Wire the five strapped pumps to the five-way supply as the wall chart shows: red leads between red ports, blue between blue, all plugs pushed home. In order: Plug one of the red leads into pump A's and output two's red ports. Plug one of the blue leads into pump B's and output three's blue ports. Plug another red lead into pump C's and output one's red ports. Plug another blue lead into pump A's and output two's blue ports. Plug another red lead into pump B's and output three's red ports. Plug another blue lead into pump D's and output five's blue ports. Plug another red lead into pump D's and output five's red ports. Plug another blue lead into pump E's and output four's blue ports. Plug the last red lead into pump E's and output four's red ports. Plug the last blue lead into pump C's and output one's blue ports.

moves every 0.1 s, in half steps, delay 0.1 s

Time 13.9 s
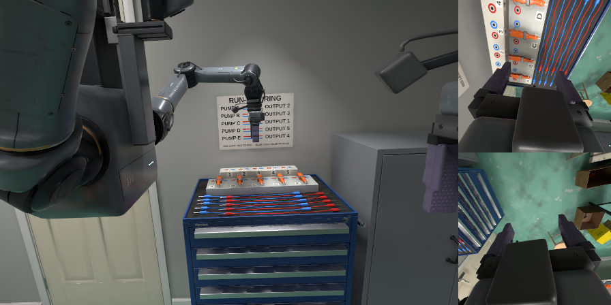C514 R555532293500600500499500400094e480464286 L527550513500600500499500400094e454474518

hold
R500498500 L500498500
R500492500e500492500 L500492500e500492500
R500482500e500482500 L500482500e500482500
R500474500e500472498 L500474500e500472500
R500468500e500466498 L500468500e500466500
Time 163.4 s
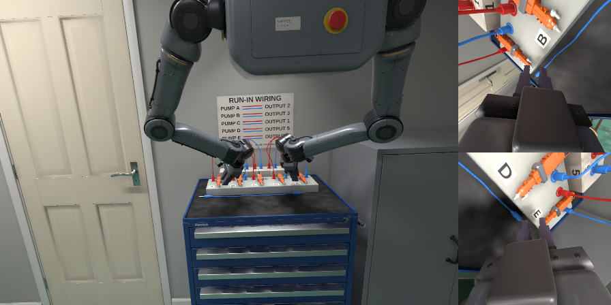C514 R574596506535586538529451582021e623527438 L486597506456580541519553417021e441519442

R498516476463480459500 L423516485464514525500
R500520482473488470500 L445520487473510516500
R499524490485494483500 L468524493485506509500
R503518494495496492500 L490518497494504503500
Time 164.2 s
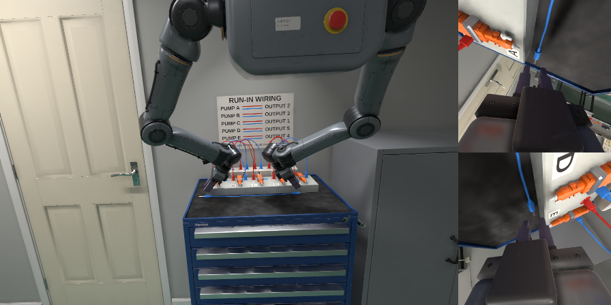C514 R574603501558579522501472596021e611525447 L468603502443579524498528404021e439521435

hold
hold
R502500502
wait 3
R498528500498500500500 L502528502
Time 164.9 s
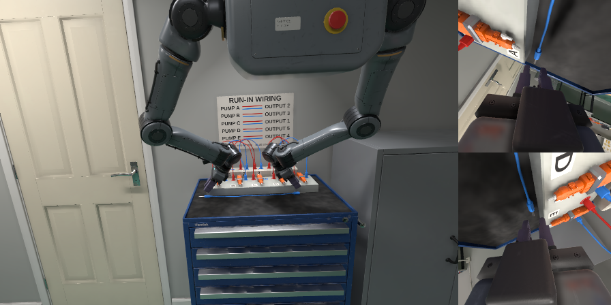C514 R575603501557579522501472596021e611525447 L468603502443579524499528404021e439521435

R498552502 L502550504500498502500
R498544502 L502542504
R499522506498500500500 L501524508498500500500
R500512504488500501500 L499512506486500499500
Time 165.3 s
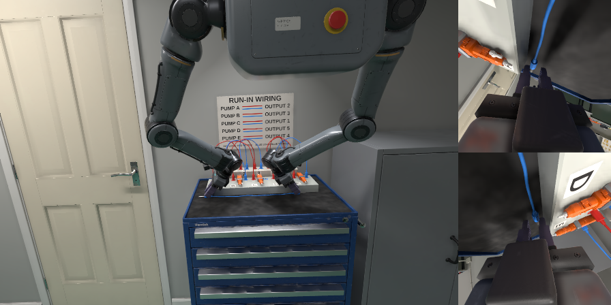C514 R574610501558579521501473596021e605527444 L469611503442578523499528404021e444523436

R500508498476500500500 L500508498474500500500
R500508498470500499500 L500506496470500499500
R500508498470500501500 L500506496472500500500
R498504496482500502500 L500506496482500500500
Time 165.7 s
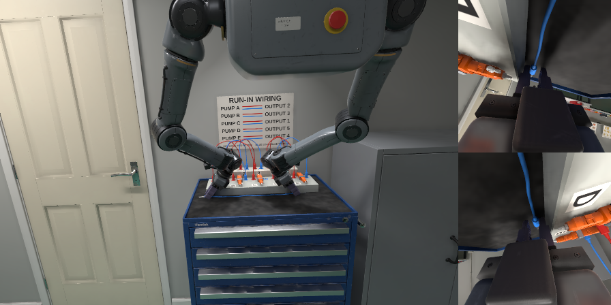C514 R574613502558581509501488599021e600527443 L469613503443581510499512401021e450526435

hold
hold
hold
hold
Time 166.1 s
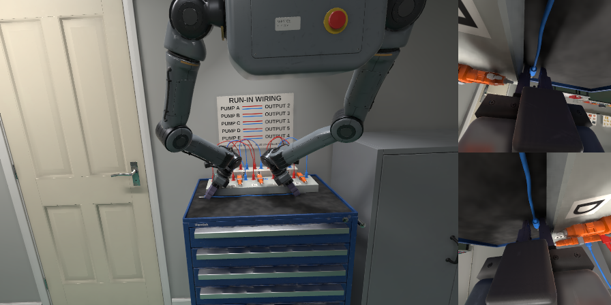C514 R574613501557582502501496600021e598527443 L469613503442582503499503400021e454527435

hold
R500502500500500500479 L500502500500500500480
hold
hold
R500500502500500500500
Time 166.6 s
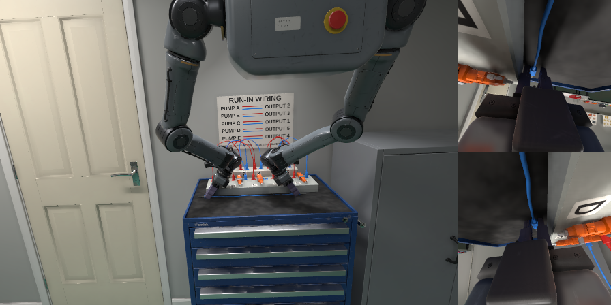C514 R574613501558582502501497600014e598527443 L469613503442582503499503400020e454527435

hold
hold
R502498500 L500498500
R501478494506502501500 L499480494506498499500
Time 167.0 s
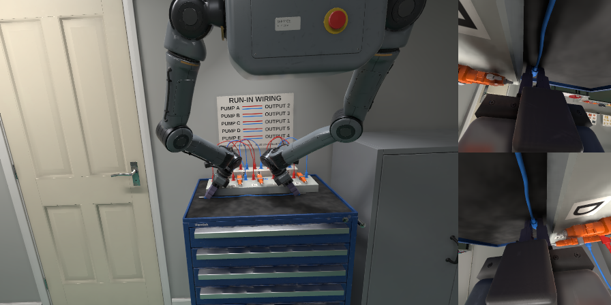C514 R574613501558582502501497600013e597527444 L469613503442582503499503400013e454527435

R501458492512504503500 L499460492512494497500
R501454494525506508500 L500456498527486494500
R500454500539510513500 L501460506539478489500
R500458504546514520500 L501464508546472484500
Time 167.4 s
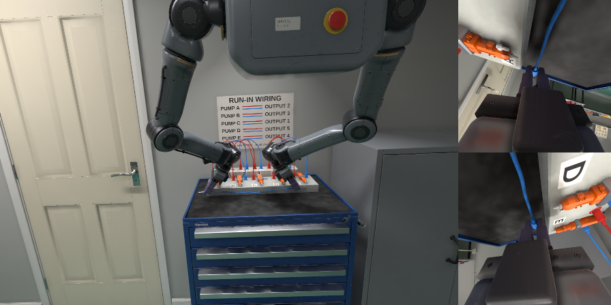C514 R574604500554583512505482598013e607528443 L469605502445583511507518402013e447525432

R499462510548518526500 L499468514548468482500
R501466512547520532500 L501470516548466480500
R499468514545518536500 L505472516546464476500
R496472518541518540500 L507474517545464472500
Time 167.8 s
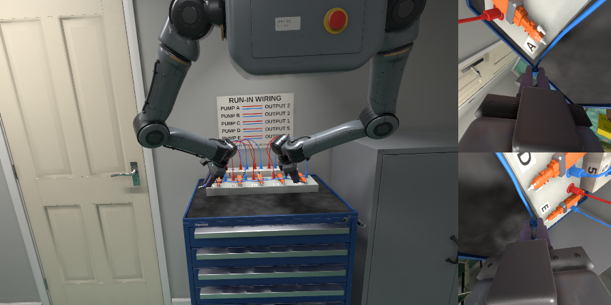C514 R574596502538585537526452584013e623525443 L469598505453583529536548420013e438521429

R492474519538520543500 L508476519545462470500e494500481
R488476521534518545500 L512476521543462470500
R486478523532518547500 L520478522541462467500
R476480526530518551500 L530476523541462463500
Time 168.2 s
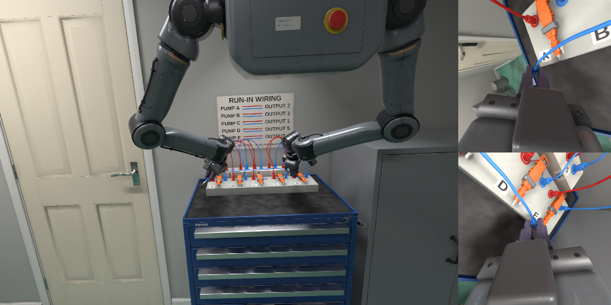C514 R572590507517581556555445563013e631526432 L472592509462581544568557454013e436521425

R465480529526516550500 L544476524541462463500
R453482532522514552500 L566478526541464463500
R443484535520512552500 L586476530543464462500
R437488533516510552500 L602476529544464460500
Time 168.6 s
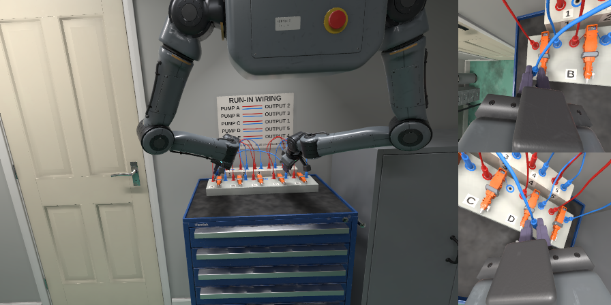C514 R563586514495572570581462545013e630530417 L484587515470575559591542494013e442525423

R435488535512510551500 L610476534541464461500
R441492535506508547500 L597478541539468465500
R449498538505504539500 L572482550535472469500
R459512539502502526500 L530492569524482478500
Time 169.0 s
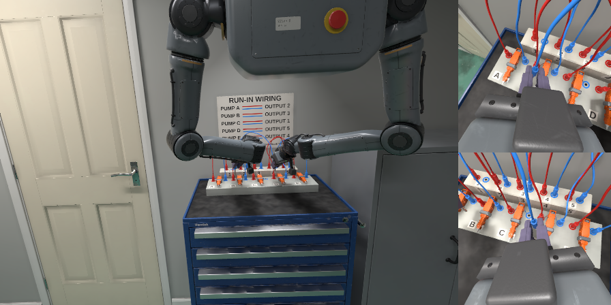C514 R550584521476560576593491537013e623532414 L506582523472562573596511528013e464532426

R472524540501500514500 L496502588513492489500e520494542
R479530538 L474508594505496494500e504488549
R485530533500500502500 L468508588500500498500
R490526527 L472508574
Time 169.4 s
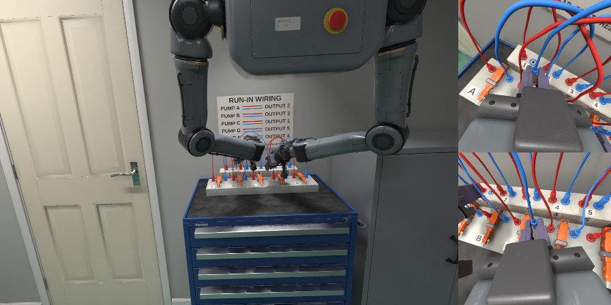C514 R544589530471557577593499536013e616533419 L505583542471557577593500536013e472531434

R492520519 L477508556
R495512510 L487506529
L495502508
hold
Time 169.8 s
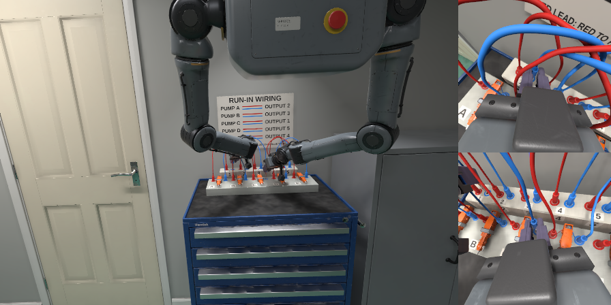C514 R543593534470557577593500536013e612533423 L501584552472558577594500535013e473529440

hold
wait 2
R500502500500500502500 L498504500
R500508500 L496510502
R500516498 L496516500500498498500
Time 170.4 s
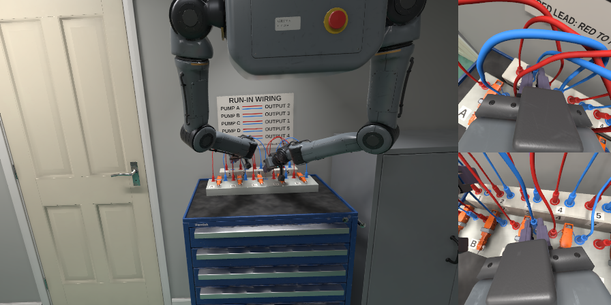C514 R543593533470557577593500536013e612533423 L501584552472558577594500535013e473529440

R500518500 L498518500
R500512500 L500512500500500500500
R500504498498502500500
hold
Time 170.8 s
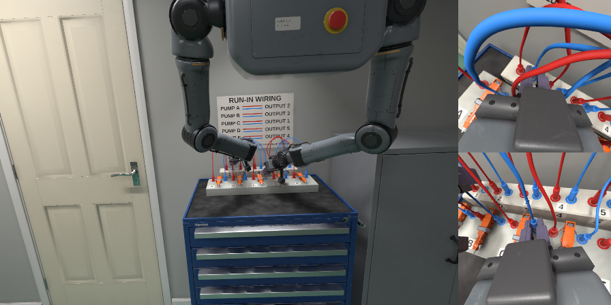C514 R543596533470557577593501536013e610533424 L500587553472558577594499535013e474529440

hold
R500514498 L500514498
R502526496498498500500 L500526498498500500500
R503532494496500498500 L500534496
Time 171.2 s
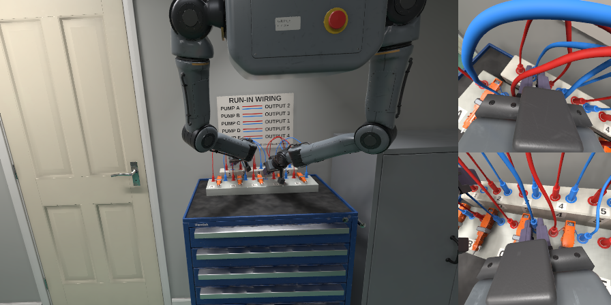C514 R543597534470557577594501535013e610533424 L500588553472557577594499535013e474529440

R503538494 L500536496
R503538492494500497500 L501540492494500499500
R503534490 L501540492490500497500
R505524490 L501528492
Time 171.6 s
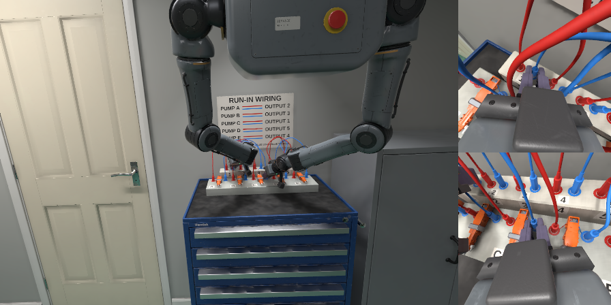C514 R543602534470557577594501535013e608533425 L500593552471557577593499536013e477529440

L501526492
R503514492494500497500 L498516496496502500500
R502506496498500498500 L498506498498502500500
R500502496 L498504500498502500500
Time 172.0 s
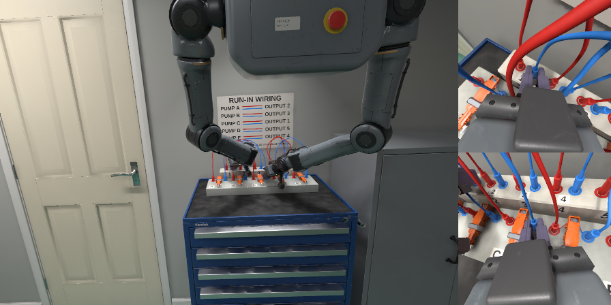C514 R543602534470557577594501535013e608533425 L500593553471557577593499536013e477529440

R502502496498500500500
hold
hold
L500500500500500500500
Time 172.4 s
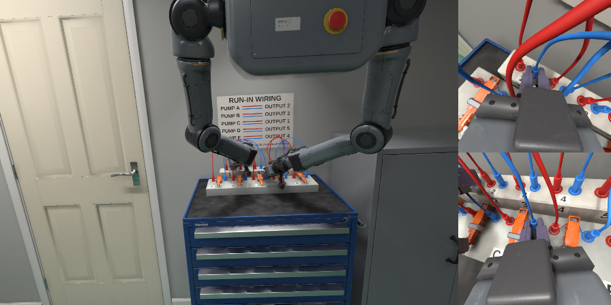C514 R543602534470556577593501536013e608533425 L500593553472557577594499535013e477529440

hold
hold
hold
R500502496498500500515 L500500500500500500514
R500502496498500500508 L500500500500500500508
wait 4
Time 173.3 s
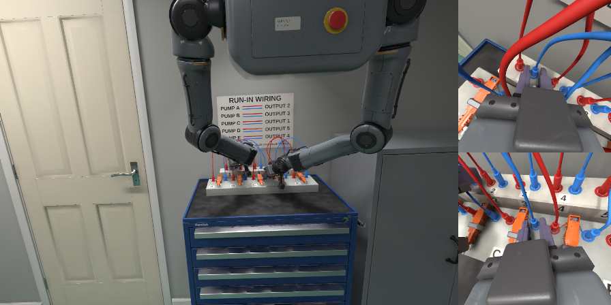C514 R543602533470557577594501535027e608533425 L500593553472557577594499535021e477529440

hold
hold
R502496496 L503500490
R508482483 L509500471
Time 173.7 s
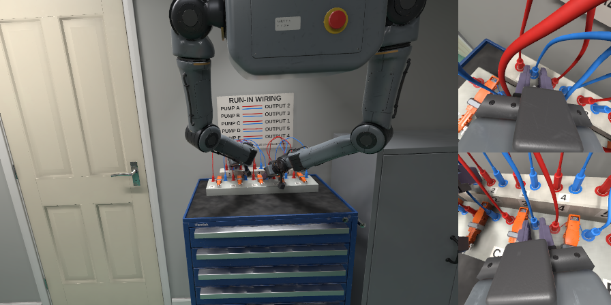C514 R543602533470557576593501536021e608533425 L500593553472557577594499535021e477529440

R515468463 L519500447
R523454446 L527496424
R526448434 L534490409
R526452426 L539490393e495514445
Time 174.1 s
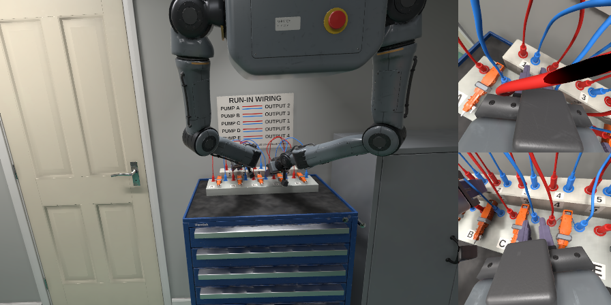C514 R546595526470557576593501536021e615534417 L504592542472557577594499535021e475532433

R524460428 L530484390e489512445
R519470441 L500470402e471508445
R511480463 L479462420500498502500e462502453
R503490484 L475468440e469500459
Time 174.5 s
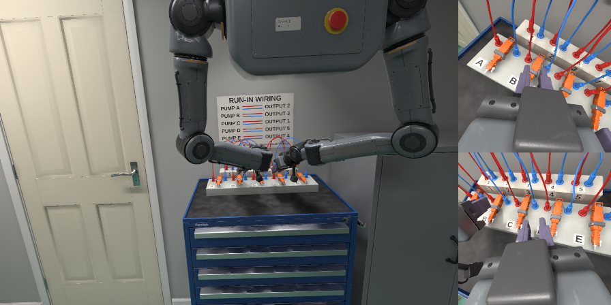C514 R551586510470557576593501536021e625532403 L509588518473558577594498535021e471534420

L485480461e485500463
L491490483e496500478
hold
L500500502500500500500
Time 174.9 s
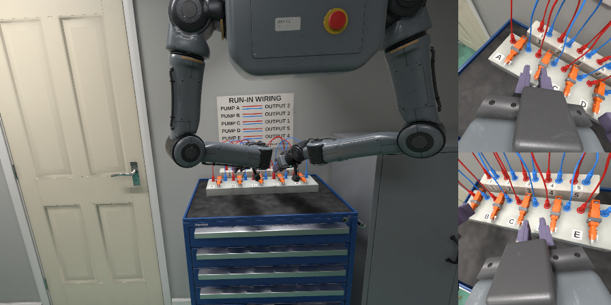C514 R552585508470557576593501536021e627531402 L506583509472558577594499535021e466534413

hold
L500500500
hold
hold
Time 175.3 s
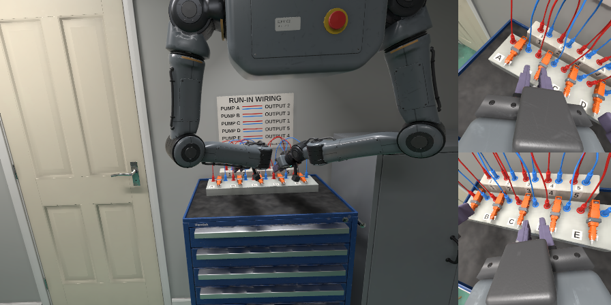C514 R552585508470557576593501536021e627531402 L506583509472558577594499535021e466534413

hold
hold
hold
hold
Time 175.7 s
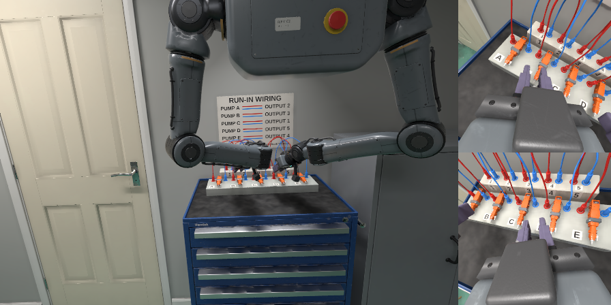C514 R552585508470557576593501536021e627531402 L506583509472558577594499535021e466534413

done
